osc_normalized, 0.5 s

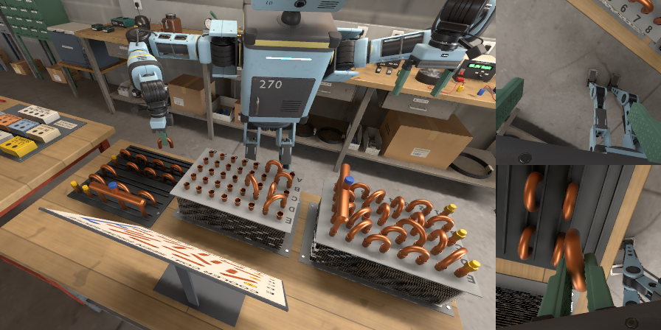R 277 -480 148, 1 0 -100, -100 -10 -1, 14. L 409 331 440, 0 0 -100, 0 -100 0, 110. Base. Camera 1027 -200 705, -74 6 -67, 4 100 5

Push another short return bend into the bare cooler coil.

[0.347, 0.605, 0.211, 0.002, -0.003, 0.516, 0.99, 0.000, 0.000, 0.000, 0.000, 0.000, 0.000, -1.00, 0.000, 0.000, 0.000]
